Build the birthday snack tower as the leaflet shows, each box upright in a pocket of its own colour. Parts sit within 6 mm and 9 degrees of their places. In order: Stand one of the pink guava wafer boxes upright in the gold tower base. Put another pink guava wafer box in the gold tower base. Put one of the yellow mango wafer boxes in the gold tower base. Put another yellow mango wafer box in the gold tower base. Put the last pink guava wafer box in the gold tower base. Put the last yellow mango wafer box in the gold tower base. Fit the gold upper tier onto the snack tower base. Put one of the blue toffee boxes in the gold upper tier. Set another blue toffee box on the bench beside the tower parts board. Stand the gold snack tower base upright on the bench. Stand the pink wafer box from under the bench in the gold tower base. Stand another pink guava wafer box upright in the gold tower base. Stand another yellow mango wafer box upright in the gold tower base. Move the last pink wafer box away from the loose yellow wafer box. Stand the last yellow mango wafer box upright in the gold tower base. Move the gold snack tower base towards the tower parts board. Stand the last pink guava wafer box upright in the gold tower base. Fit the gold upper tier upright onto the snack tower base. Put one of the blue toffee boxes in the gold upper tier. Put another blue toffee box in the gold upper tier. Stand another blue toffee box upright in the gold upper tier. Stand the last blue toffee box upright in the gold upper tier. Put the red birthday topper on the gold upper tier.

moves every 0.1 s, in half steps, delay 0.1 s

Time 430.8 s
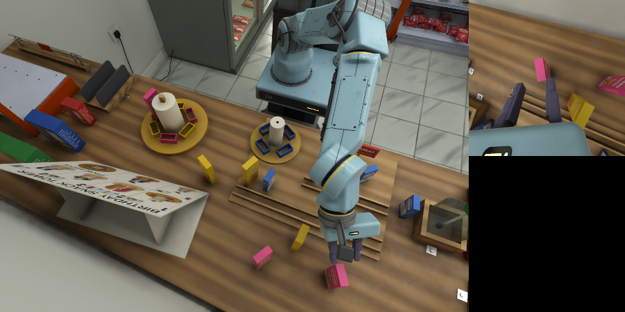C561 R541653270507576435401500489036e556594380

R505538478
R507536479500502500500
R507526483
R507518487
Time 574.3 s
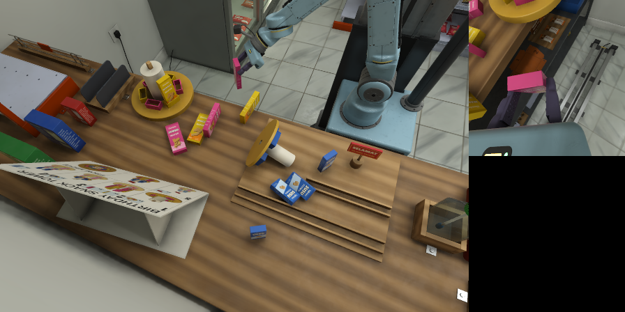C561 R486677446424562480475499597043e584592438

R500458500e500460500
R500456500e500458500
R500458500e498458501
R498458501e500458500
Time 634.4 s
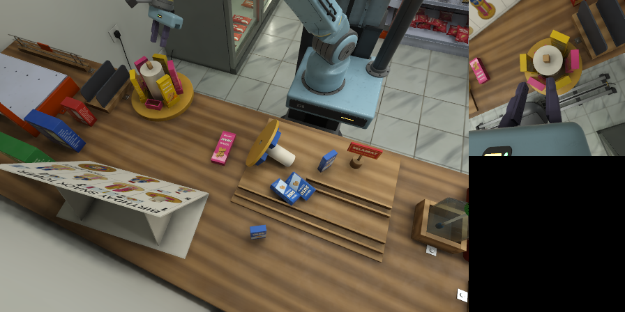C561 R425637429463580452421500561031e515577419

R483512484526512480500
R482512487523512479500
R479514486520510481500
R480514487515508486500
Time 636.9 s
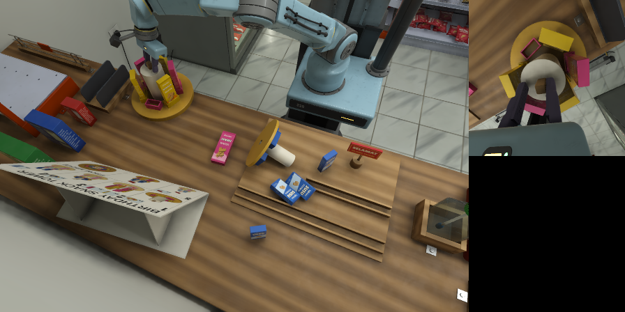C561 R417652421478595478429500571031e504594403

hold
hold
hold
hold
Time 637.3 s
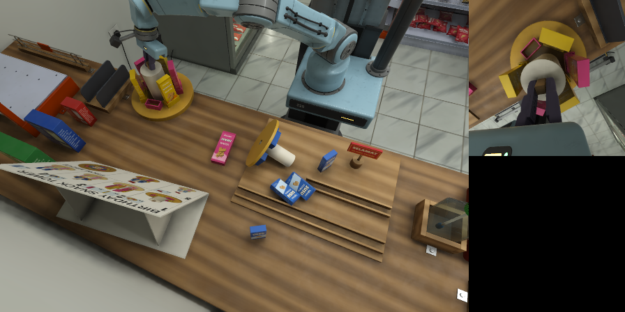C561 R417652421478595478429500570014e504594403

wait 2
R501496497
R501494497
R502488499
R502482499
R502478499
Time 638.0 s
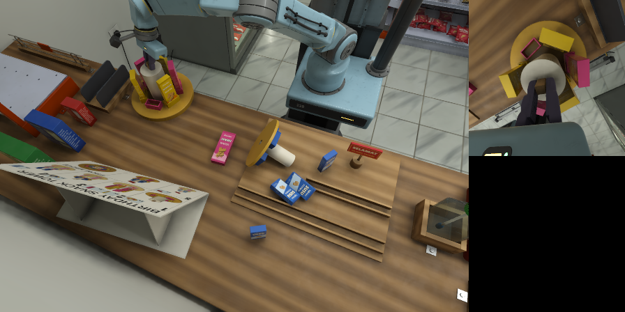C561 R417652420478595479429500570014e504593403

R501478502
hold
R501480502
hold
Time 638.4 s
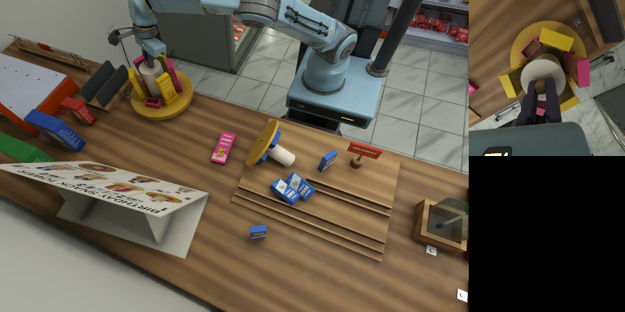C561 R417650420478595479429500570014e504593403

hold
hold
hold
hold
hold
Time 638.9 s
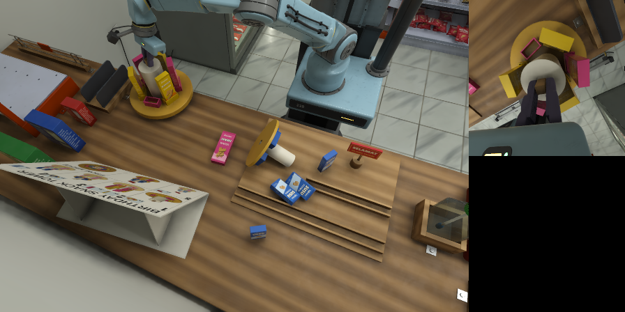C561 R417649420478595479429500570014e504592404

R504492498498496501500
R504492496498490501500
R506492490499484498500
R506492486500478500500
R506492481498472501500
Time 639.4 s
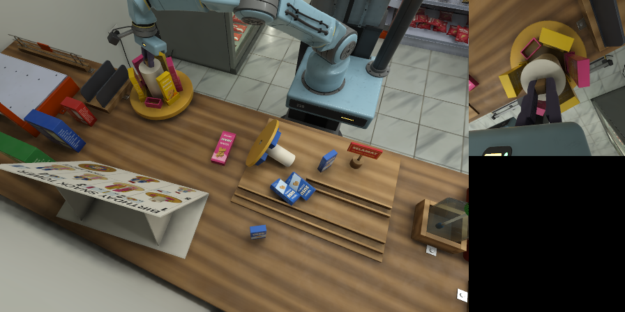C561 R417649419480595477424500565014e504592405

R509492482498472501500
R510492484500474500500
R509492482500472500500
R508492480500470500500
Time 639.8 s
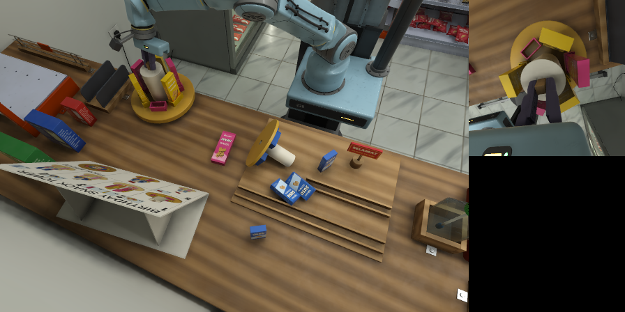C561 R419649415485595473412500548014e504591407

R507492483498472501500
R509492482498472501500
R507492483500472500500
R507492483500472500500
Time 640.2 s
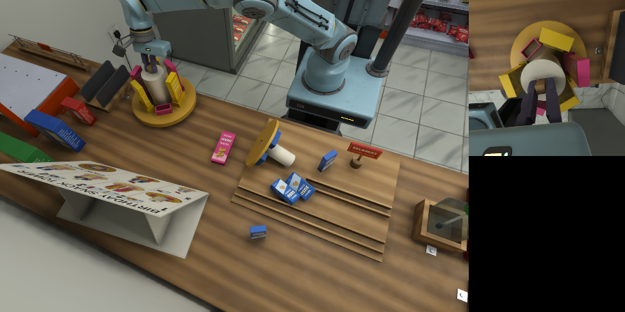C561 R420649411492595470404500527014e504590409

R509492482498472501500
R509492482498472501500
R509492482500472500500
R509492482500472500500
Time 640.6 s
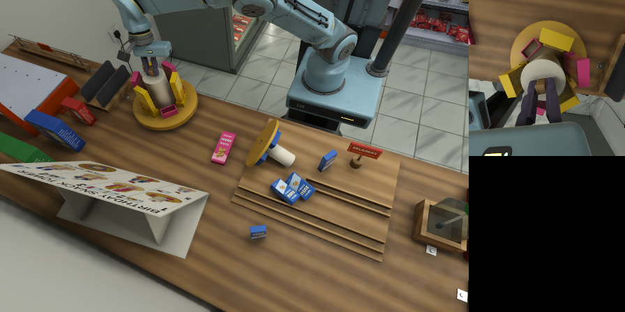C561 R422649407498595469400500505014e503590410

R509492482500472500500
R507492483500472500500
R507494483500472500500
R509492482498472501500
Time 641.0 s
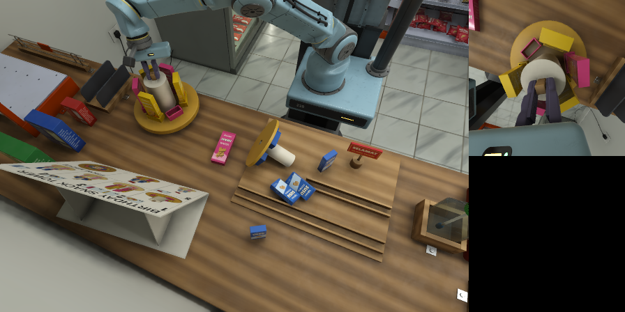C561 R423649403505595470401500483014e502591411

R509490482498472501500
R509492482500472500500
R508494485500474500500
R509492482500472500500
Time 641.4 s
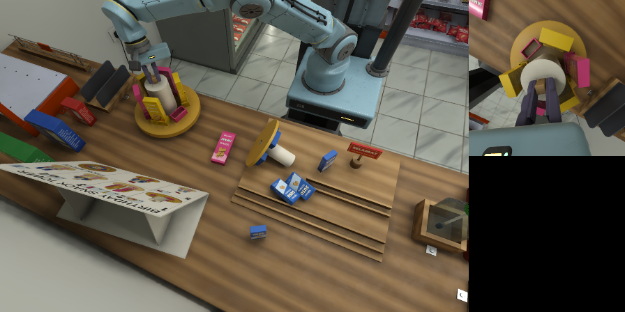C561 R425649399511595472407500462014e501592411

R509492482500472500500
R510494484500472500500
R508492485500472500500
R509492482499472498500
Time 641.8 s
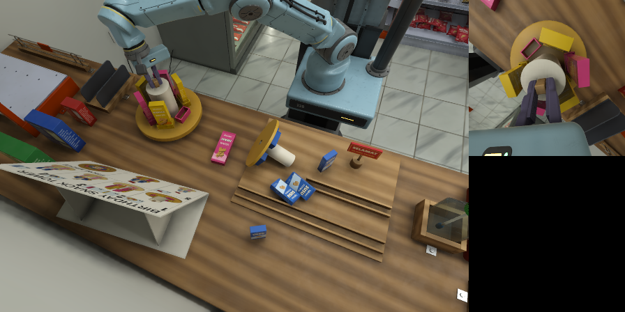C561 R427649395517595475418500443014e500593411

R509492482500472500500
R509494482498472501500
R510492484500472500500
R510492484500472500500
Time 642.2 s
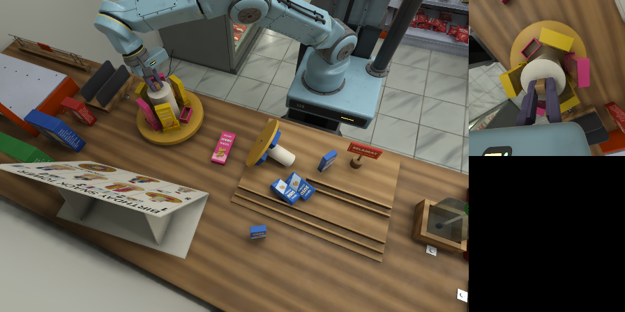C561 R429649391522595479432500426014e498594411

R509492482500472500500
R509492482500472500500
R510494484500472500500
R510492484498472501500
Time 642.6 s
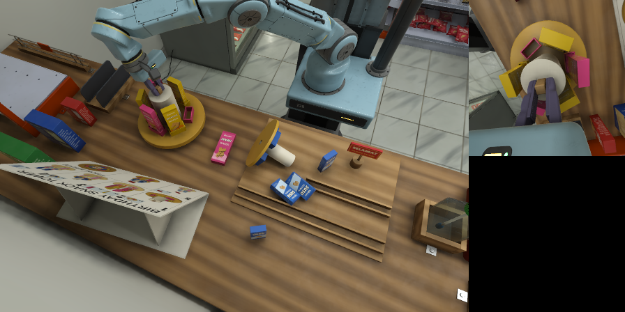C561 R431649387527595485450501413014e497596410

R510492484500472500500
R507492487500476500500
R508494489500480500500
R505492493500486500500
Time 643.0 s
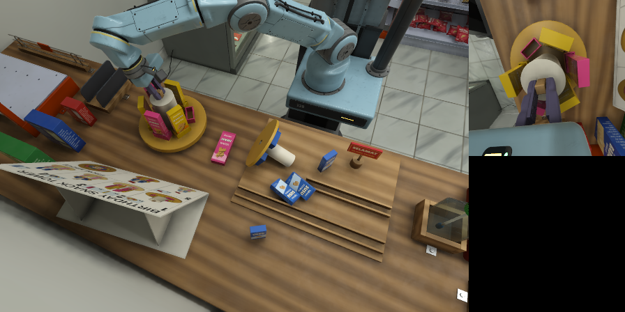C561 R433649383529595491469500405014e497598408

R504494494500490500500
R503498496500494500500
R502500499
R503502501502498499500
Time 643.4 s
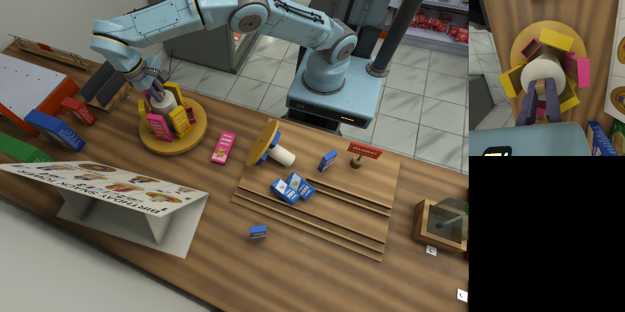C561 R433649382530595493477500403014e497598407

R501504502
R501502502
R501500502
R501498502
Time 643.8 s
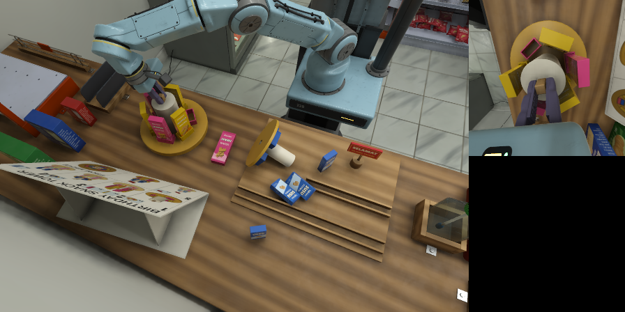C561 R433652382530595493478500402014e497599407

hold
hold
R501494502
hold
hold
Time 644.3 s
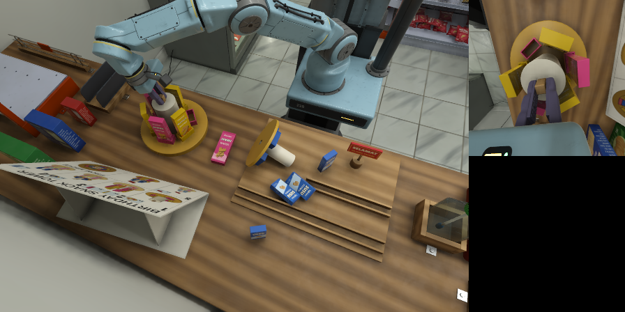C561 R433652382530595493478500402014e497599407

R502500499500500500511
hold
hold
hold
hold
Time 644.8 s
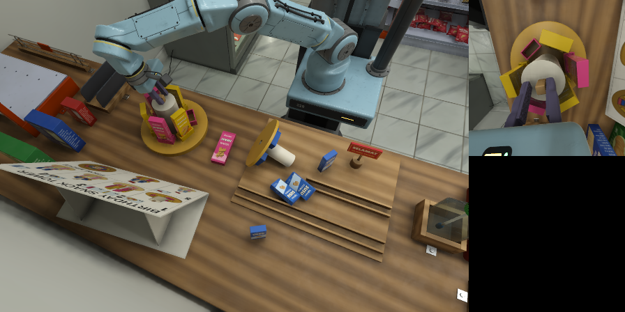C561 R434652382530595493478500402025e497599407

hold
hold
R499490498
R498474496
R499458498
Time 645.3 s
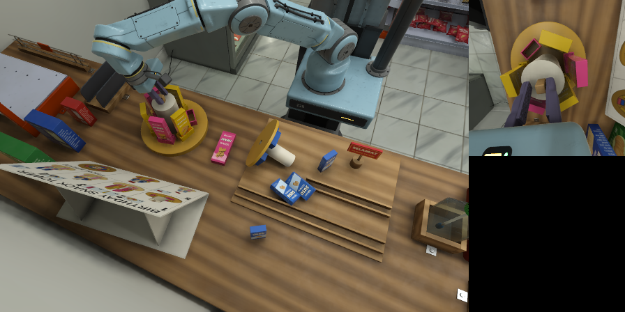C561 R433651382530595493478500402025e497599407

R502448499
R516452496499506498500
R531464496498512496538
R542476495498520492500
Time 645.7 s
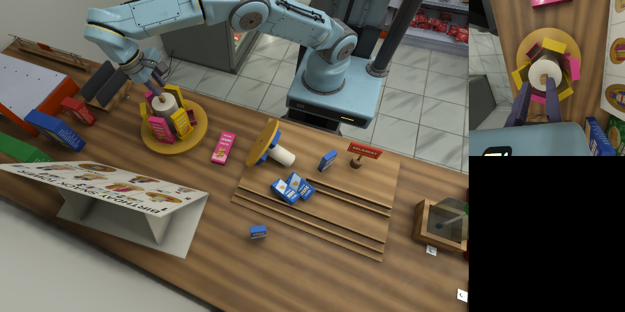C561 R436641381531595492475500403025e497597408

R542486495497528490500
R541494493495532489500
R543496492494534487500e539468494
R538504492494536487500e537472493
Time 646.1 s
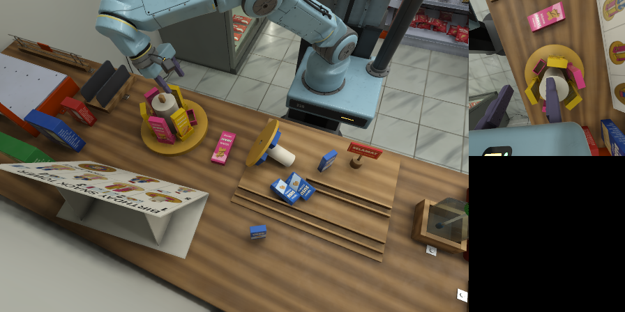C561 R445638380535592482455500411063e505588408

R538508490493536490500
R537512493493534490500
R534516492493532490500
R529522490491534491500
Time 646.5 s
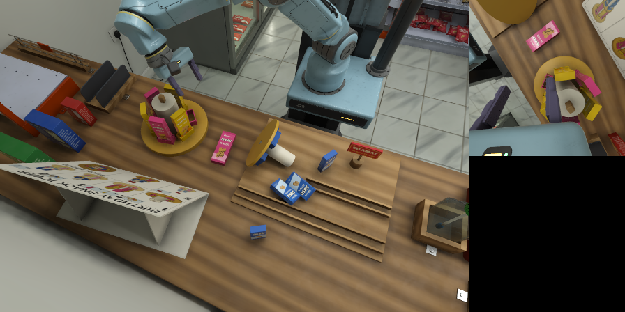C561 R453640378535588468432500426063e514582407

R527524491489534492500
R522526491489534492500
R521530492489534492500
R520530490490536494500
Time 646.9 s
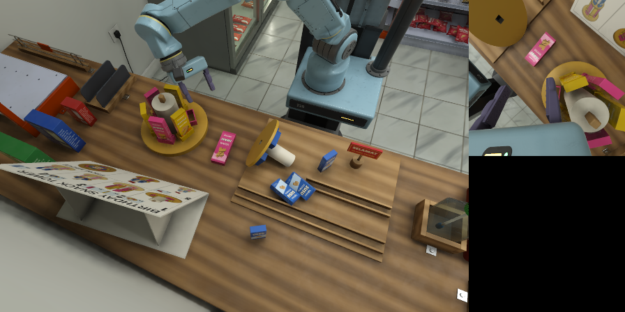C561 R459646376530583453416500446063e520578407

R518530491488536495500
R516532492488534495500
R514530493488534495500
R513530491487536497500
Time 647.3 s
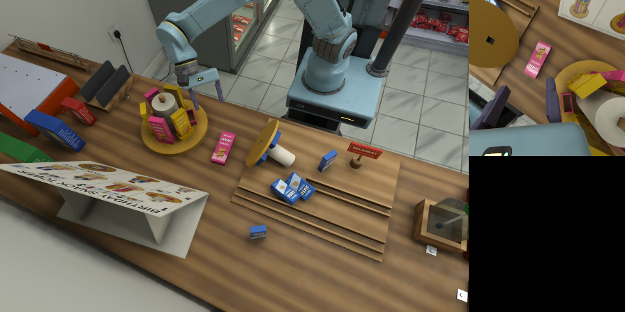C561 R462653374519577439405500470063e525576406

R514532493488536499500
R513532494488534499500e520498486
R513532494487534500500e517500485
R513530494487534500500
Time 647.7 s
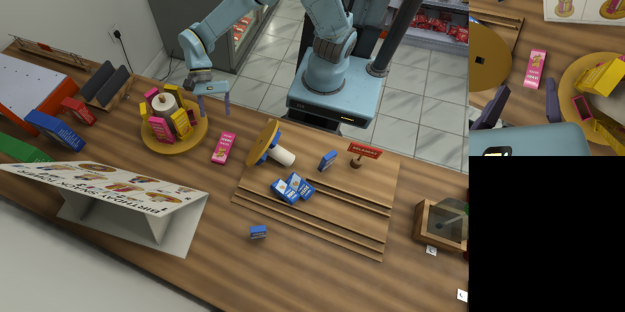C561 R465660372502571429400499496063e529575404

R515530495487534500500
R516532492487532502500
R516532492490530503500
R520532495492524502500
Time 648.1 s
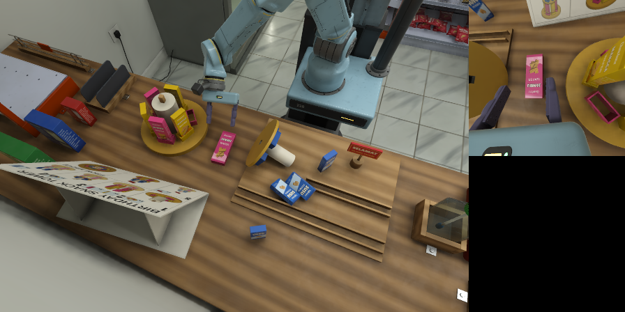C561 R468667371483563424402499522063e532575401

R521528496496516500500
R516520496498508501500
R512512496
hold
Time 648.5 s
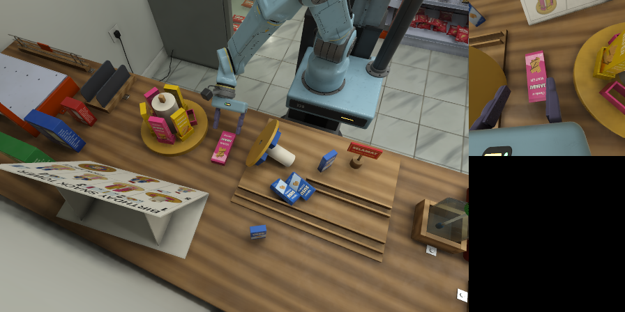C561 R472672370474561425405499532063e534576397

hold
hold
R500510500
R502520499
R502532499
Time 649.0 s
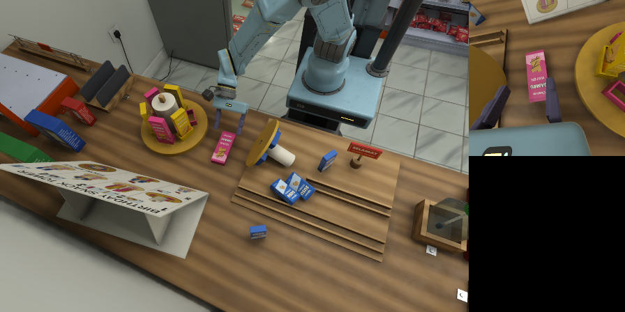C561 R472673370474561425405499532063e533577396

R503540501
R503542501
R504538498
R504530498
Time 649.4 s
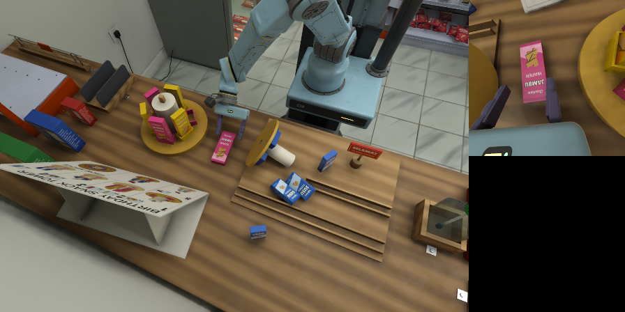C561 R473681370474561425405499532063e528582392

R504520498
R504510500
R502506499
hold
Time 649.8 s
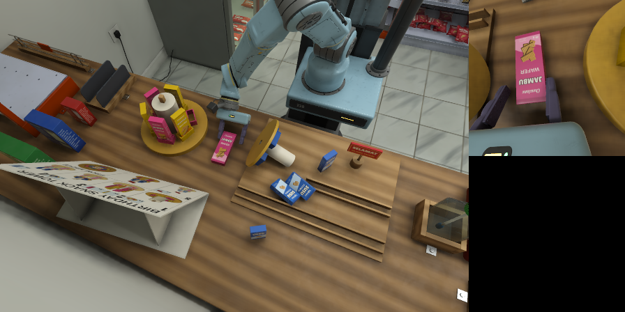C561 R474686369474561425405499532063e526585389

R502500499500498500500
R502500499500498500460
R500500500500500500460
R500500500500500500460
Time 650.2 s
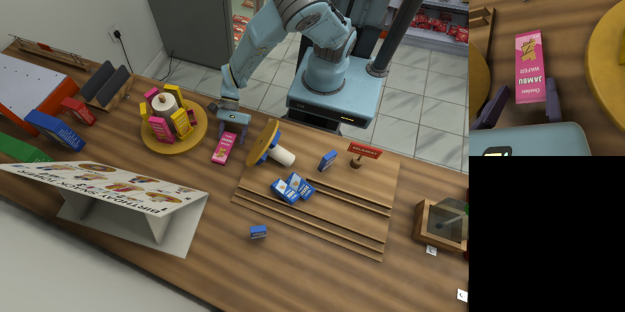C561 R474686369475561425405499531063e526586389

R500500500500500500460
R500500500500500500460
R500500500500500500490
R500500500500500500490
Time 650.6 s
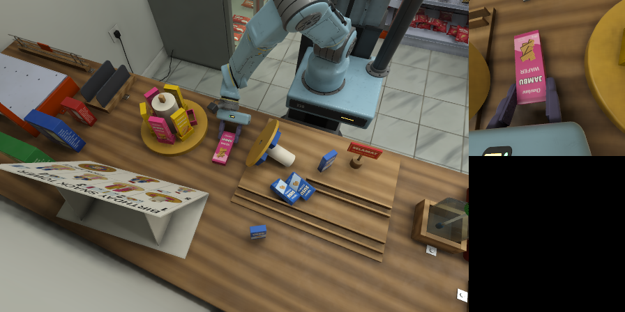C561 R474686369475561425405499531043e526586389

R500500500500500500490
hold
hold
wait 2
R500486500
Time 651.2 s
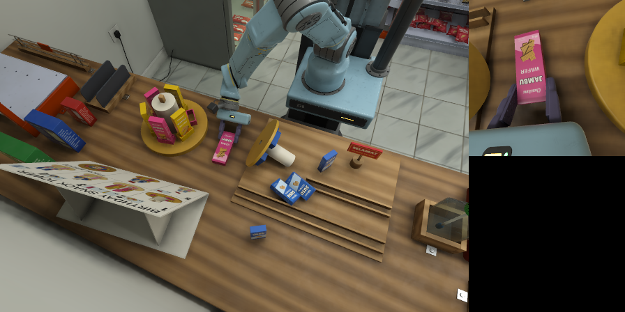C561 R474686369475561425405499531043e526585389

R500470500
R501448502502496499500
R501438502506492499500
R503446501514484497500
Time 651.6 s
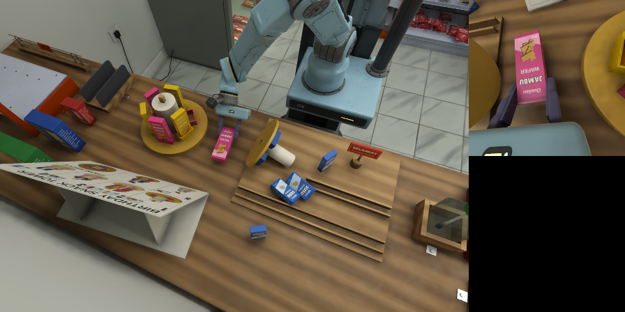C561 R474678369477562425404499529043e529581393

R504466500520476495500
R501478502522472496500
R502482504523470497500
R504486503521472498500
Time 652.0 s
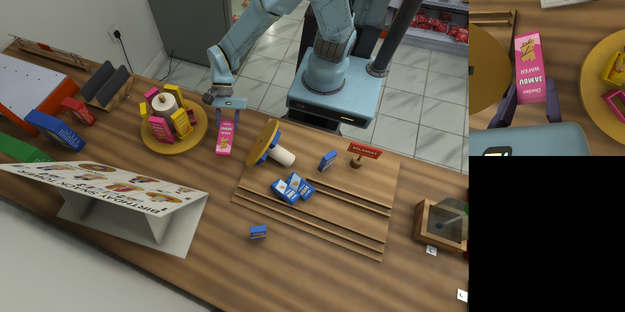C561 R475671370492573432401499511043e535574399

R502486504521472498500
R501484506522470500500
R501484506523470502500
R501484506523472502500
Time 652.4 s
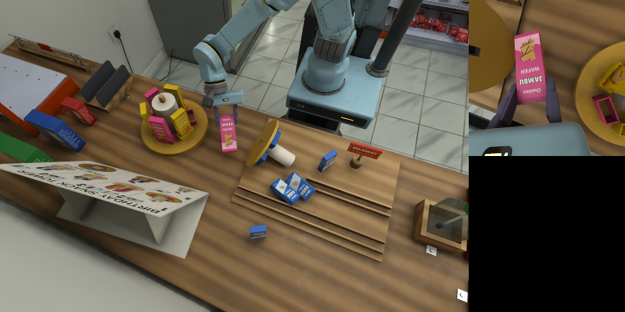C561 R475667371506583445401499489043e536574399

R500486504524472504500
R498486505522472505500
R498486505521470505500
R496484506521472507500e511504486
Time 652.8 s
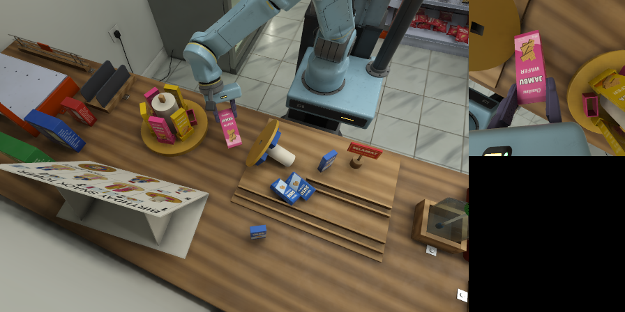C561 R475664372513592462405500468043e537574398

R496484506522470509500
R496484506521470510500
R495486507519472511500
R493486508519472511500
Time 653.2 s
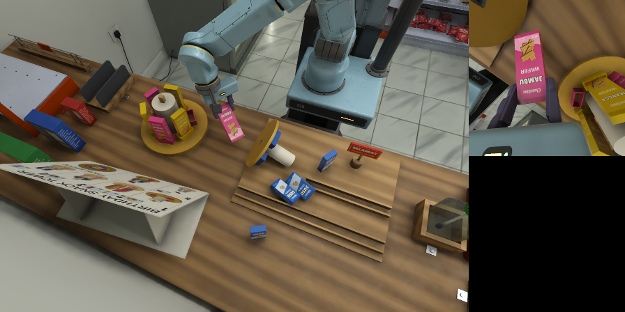C561 R474661374513597480415501448043e539574396

R492486506520472513500
R491486509520472513500
R490484507518472513500
R488484508516472514500
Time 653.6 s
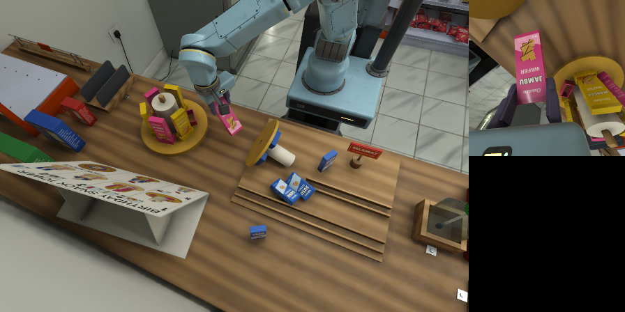C561 R473657376507600497428503431043e542574394

R488484508515472517500
R487486506515472517500
R487486506515472517500
R487486506513470518500
